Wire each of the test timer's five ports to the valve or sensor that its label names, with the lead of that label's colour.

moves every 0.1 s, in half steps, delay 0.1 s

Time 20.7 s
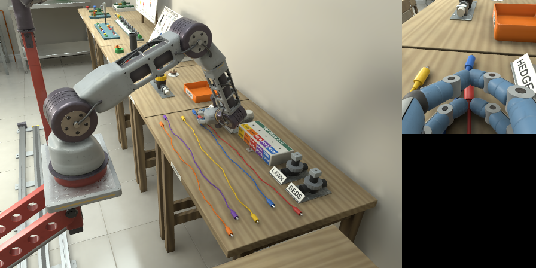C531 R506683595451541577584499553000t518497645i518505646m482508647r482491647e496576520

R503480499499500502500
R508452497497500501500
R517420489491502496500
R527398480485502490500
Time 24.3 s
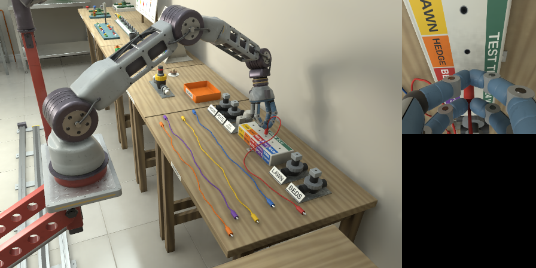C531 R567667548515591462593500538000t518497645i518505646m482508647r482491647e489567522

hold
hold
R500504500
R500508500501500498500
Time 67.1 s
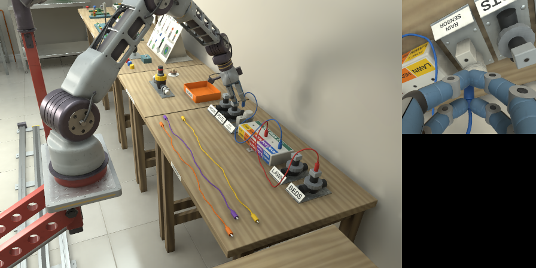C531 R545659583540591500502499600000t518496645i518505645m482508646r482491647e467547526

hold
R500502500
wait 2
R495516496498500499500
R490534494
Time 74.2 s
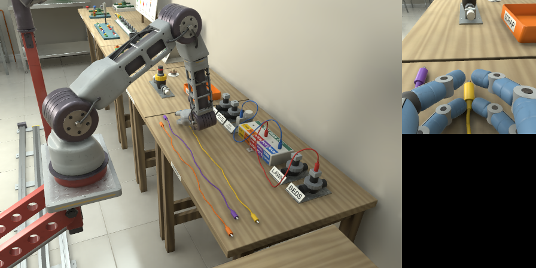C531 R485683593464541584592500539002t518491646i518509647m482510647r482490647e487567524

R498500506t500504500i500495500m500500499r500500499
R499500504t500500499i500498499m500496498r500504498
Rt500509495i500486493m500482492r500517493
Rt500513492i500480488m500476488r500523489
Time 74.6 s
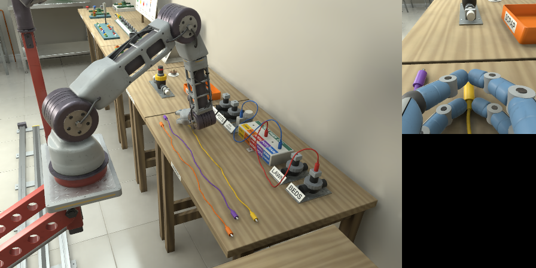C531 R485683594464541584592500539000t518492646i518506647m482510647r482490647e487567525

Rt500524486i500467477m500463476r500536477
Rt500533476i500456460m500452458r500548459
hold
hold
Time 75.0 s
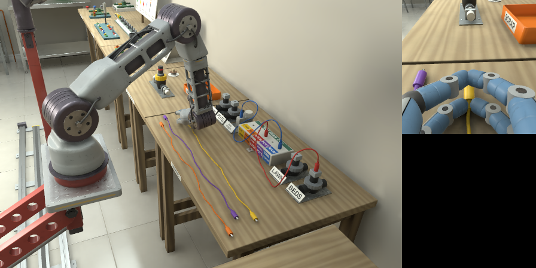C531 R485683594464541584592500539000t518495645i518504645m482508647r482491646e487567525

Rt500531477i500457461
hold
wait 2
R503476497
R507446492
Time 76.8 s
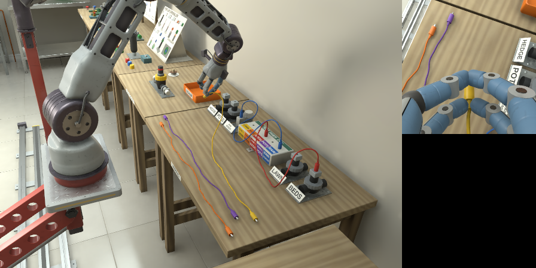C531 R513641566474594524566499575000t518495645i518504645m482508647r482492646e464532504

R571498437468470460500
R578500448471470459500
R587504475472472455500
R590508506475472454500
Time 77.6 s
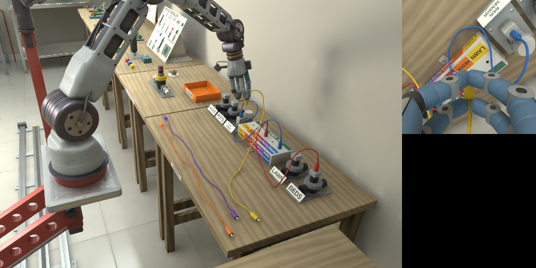C531 R549644562532594490532500595000t518495645i518504645m482508647r482492646e468540515

R538586523
R519568507
R507538498
hold
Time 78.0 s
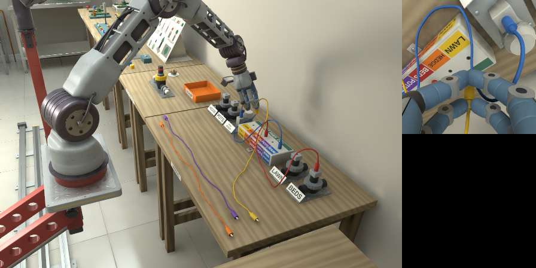C531 R556657566538592489528500596000t518495645i518504645m482508647r482492646e473548520

hold
hold
hold
R493516502
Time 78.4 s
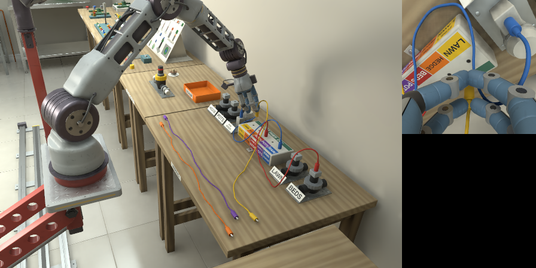C531 R557659566539592489527500596000t518495645i518504645m482508647r482492646e474549521

R486530503
R488536504
R493532502
R497526501
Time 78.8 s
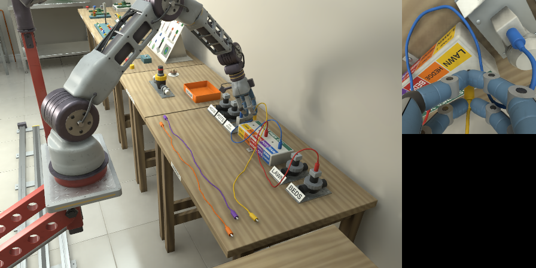C531 R555664566539592489527500596000t518495645i518504645m482508647r482492646e474550522

R499516502
R500506504
R503502508
R504500512
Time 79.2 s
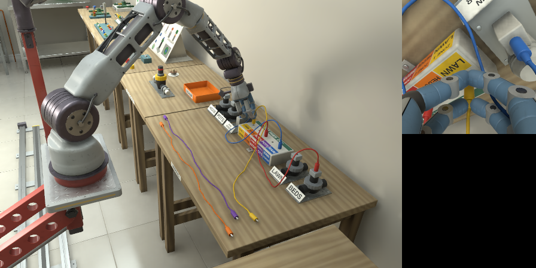C531 R554668567538592489527500596000t518495645i518504645m482508647r482492646e475552523

R503500514
hold
Rm500454459r500549457
R499500497m500456461
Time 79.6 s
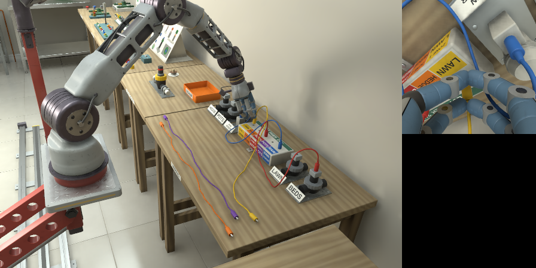C531 R555667568538592488528501596000t518495645i518504645m482504645r482490647e476553524

R497498490
R495498490i500456461r500549457
R497500492m500460464r500546460
R499504497500500500500m500460465
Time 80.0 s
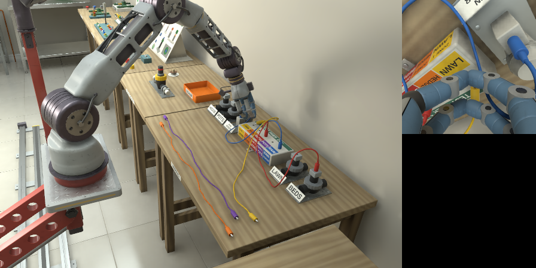C531 R554667567539592489527500596000t518495645i518504645m482501643r482493646e475552523

R501510498
R500514500
R500516500
R500516500
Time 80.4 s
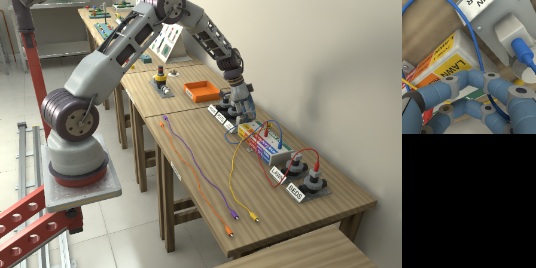C531 R554669566539592489527500596000t518495645i518504645m482501643r482493646e476552524

R500518500
R500518500
R500516500
hold
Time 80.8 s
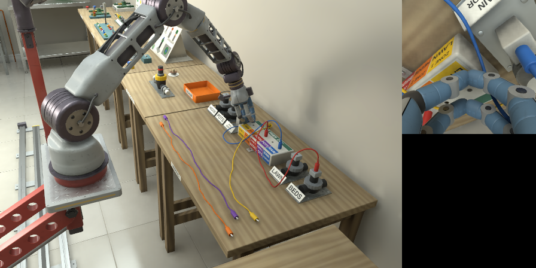C531 R554672567539592489527500596000t518495645i518504645m482501643r482493646e477554525

hold
R500504500
R500498500
R500492500
R500490500
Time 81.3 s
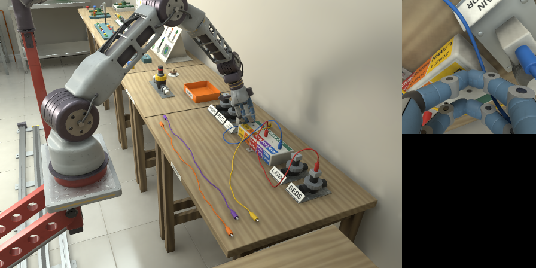C531 R554672567538592489527500596000t518495644i518504645m482501643r482493646e477554525

R500492500
hold
hold
hold
R500476500t500528480i500460466m500463469r500543464
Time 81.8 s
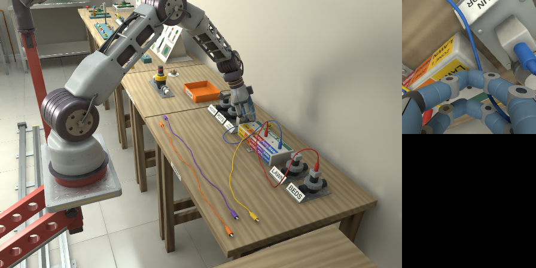C531 R554671567539592489527500596000t518495644i518504645m482501643r482493646e476553524

R500450500500502500500t500515491i500475484m500479487r500528483
R503424503502510505500t500499500i500498498m500502500r500505497
R508420507503522510500t500495502i500506501m500509503r500497500
R513428511507534515500t500492502i500510502m500511503r500493501
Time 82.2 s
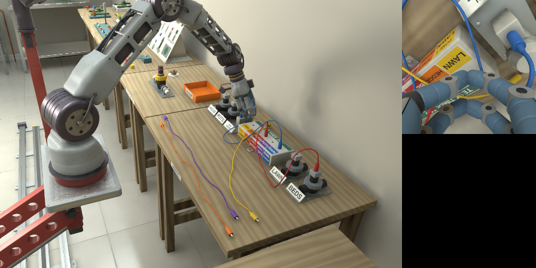C531 R554662567537592488530500595000t518494645i518504645m482503644r482493646e474550522

R517450513511542521500t500490501i500511501m500512502r500491500
R519462512515544527500i500508501
R520464514519544529500t500496500m500505500
R525466514522544526500r500498500
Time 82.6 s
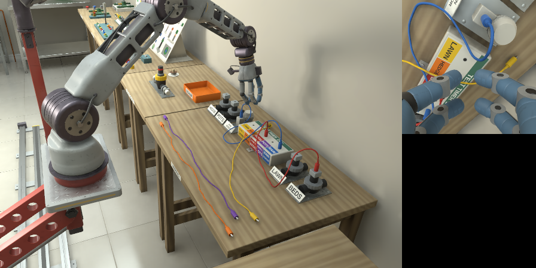C531 R557650569520597487556500583015t518484647i518515646m482515647r482485646e478552521

R527470514525544525500
R531476514526542523500
R533482515528542521500
R535486515530544518500
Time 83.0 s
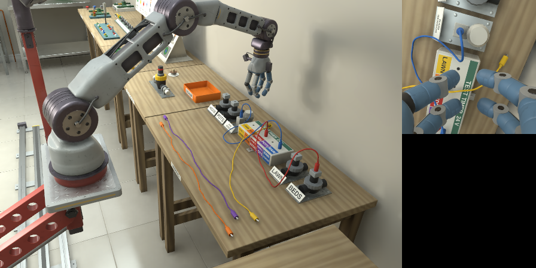C531 R562643573499600501579500561018t518483647i518516647m482517647r482484646e487560519

R537490514530542516500
R537496514535538514500
R539504515540534513500
R538514512546522513500
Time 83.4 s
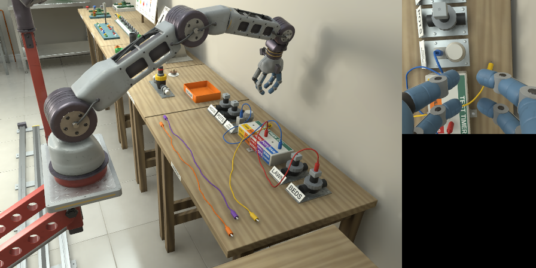C531 R570641577491595529595500531018t518483647i518516647m482517647r482484646e495567512

R538526512551510513500
R534534507553502512500
R530546505553500512500
R526562504551500511500
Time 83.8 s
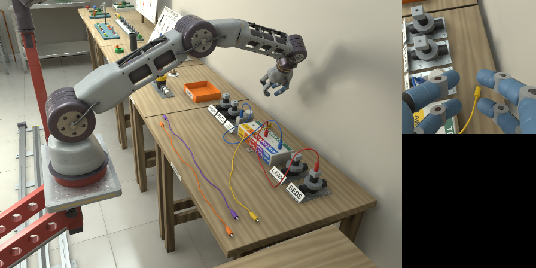C531 R576645581486581557597500524018t518483647i518516647m482517647r482484646e501573507

R522572504543500510500
R516570504526500506500
R509554504
R503530503
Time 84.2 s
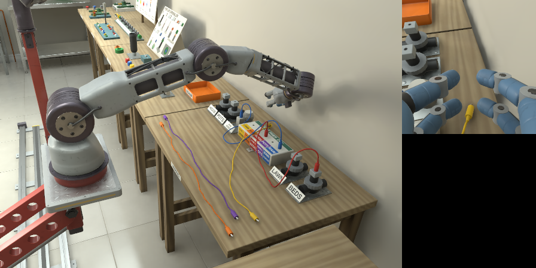C531 R581658582481560578597500524018t518483647i518516647m482517647r482484646e510589502

hold
hold
hold
R498506499494504500500
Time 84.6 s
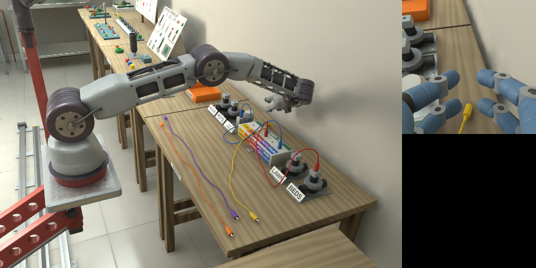C531 R581662583481559578597500524018t518483647i518516647m482517647r482484646e510592503

R497512501485510499500
R495520502480516497500
R495526502476520495500
R493532502474520496500
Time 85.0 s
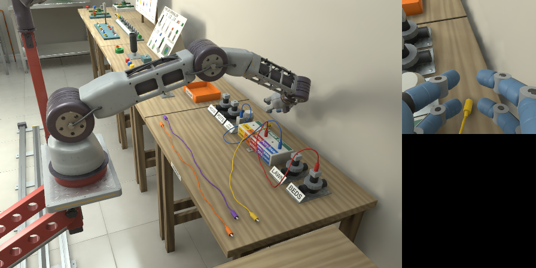C531 R581665583488567573599500516018t518483647i518516647m482517647r482484646e507584505

R495540502473520498500
R495548502479516498500
R497548501484512498500
R498542499
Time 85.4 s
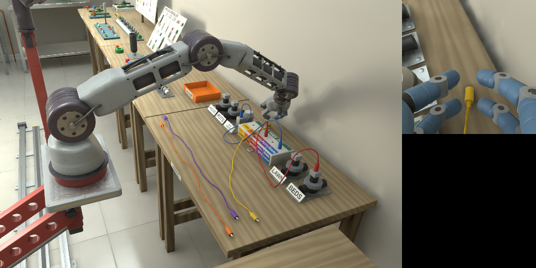C531 R580673583497578563600500504018t518483647i518516647m482517647r482484646e505582508

R499532502496502500500
R500518500
hold
hold
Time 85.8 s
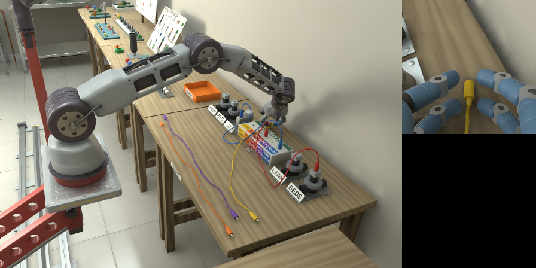C531 R580680583499581559600500502018t518483647i518516647m482517647r482484646e505585510

hold
R500502500500502500500
R501504503t500502500i500498500m500498500r500501500
Rt500505500i500495500m500495500r500504500
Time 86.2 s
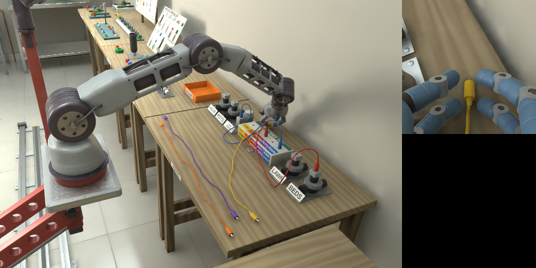C531 R580680583499581559600500501018t518483647i518516647m482517647r482484646e505585510

Rt500505500
R500500500t500505500i500495500m500495500r500504500
Rt500505500i500495500m500495500r500504500
Rt500505500i500495500m500495500r500504500
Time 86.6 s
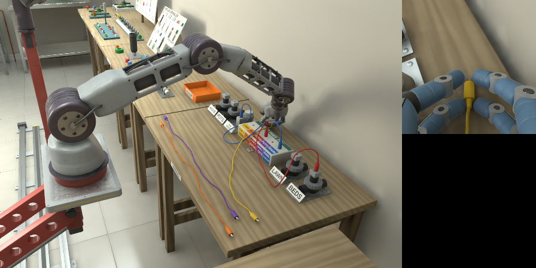C531 R580681583499581559600500501007t518489647i518511647m482512647r482488646e505585510

Rt500505500i500495500m500495500r500504500
Rt500505500i500495500m500497500r500501500
Rt500509496i500486494m500486494r500513495
R499500502t500522487i500469480m500468480r500532481
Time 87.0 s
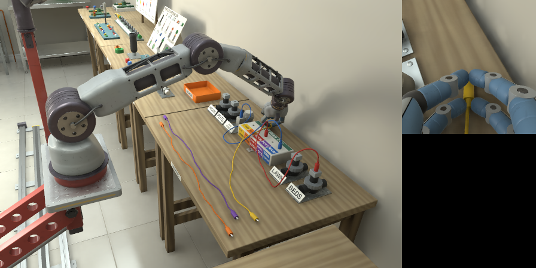C531 R580681583499581559600500501000t518494647i518507647m482509647r482489647e505585510

Rt500532477i500455463m500454463r500546465
Rt500534474i500453458m500452458r500548460
hold
hold
R498476499
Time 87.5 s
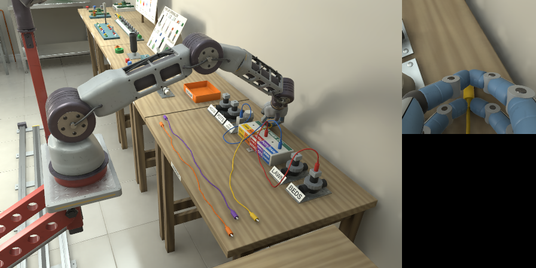C531 R580681583499581559600500501000t518497645i518505646m482508647r482491646e505585510

R499450497498500499500
R498422499483500500500
R497416503468500500500
R493418508457498501500
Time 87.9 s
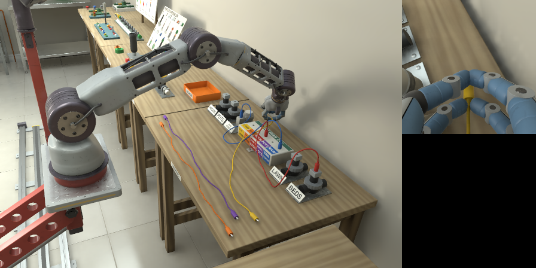C531 R580672583500583555600500501000t518497645i518505646m482508647r482491646e503580510

R495434509451494500500
R493448506449482498500
R491456501455470495500
R486464497462460494500
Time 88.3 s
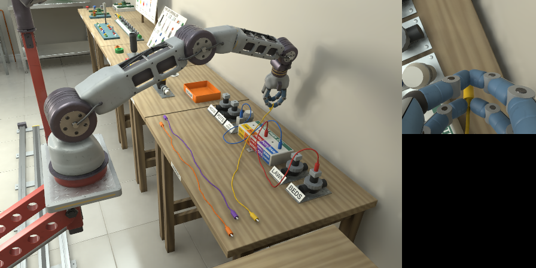C531 R579657583499597525600500507000t518497645i518505646m482508647r482491646e500582519

R482468495466456493500
R479472494469454490500
R477474493470454489500
R475472488471454487500
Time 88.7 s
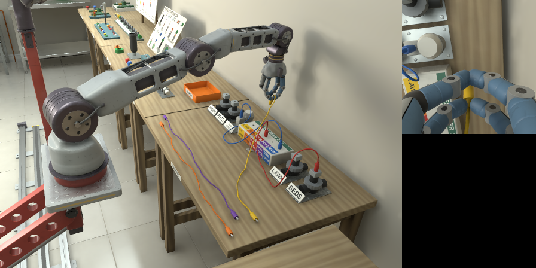C531 R576650581501600500593499536000t518497645i518505646m482508647r482491646e498592527

R474480484472456485500
R469478480473456481500
R466484476476454478500
R463490473480452479500
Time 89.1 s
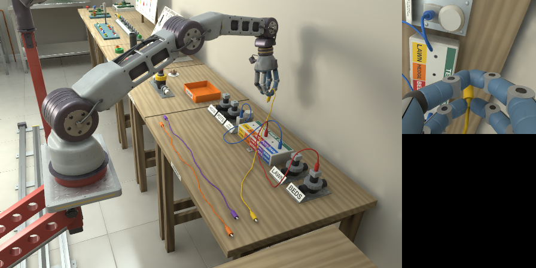C531 R571645577515597482576500564000t518497645i518505646m482508647r482491646e489574529

R461494468486452482500
R460504465490448488500m500452458
R459514463495448492500
R461546468497460497500
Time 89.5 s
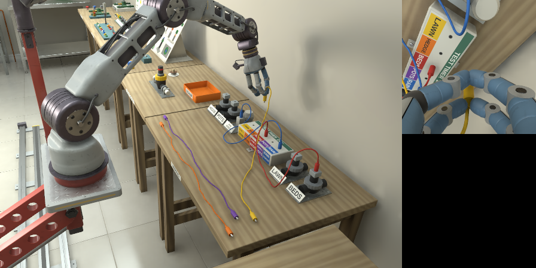C531 R564643571535592481548500588000t518497645i518505646m482508647r482491646e476553524

R465572474500474500500
R478576485499486502500
R490556494
R497532501
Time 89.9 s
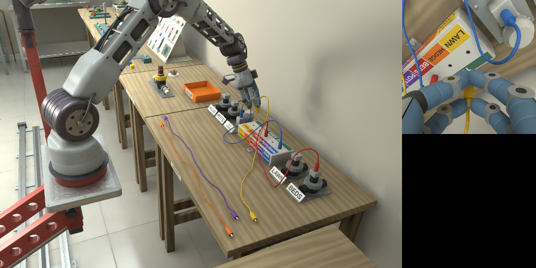C531 R557655566540591489527500596000t518497645i518505646m482508647r482491646e473547520

hold
hold
hold
R495516502
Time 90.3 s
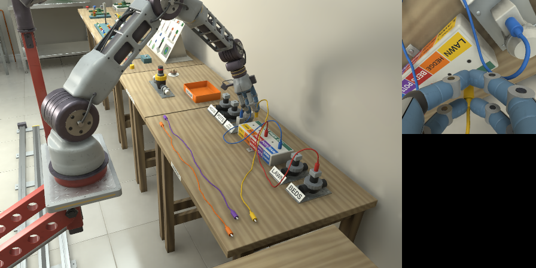C531 R556659566539591489527500596000t518497645i518505646m482508647r482491646e474549521

R490532505
R492538503
R497532501
R499524502
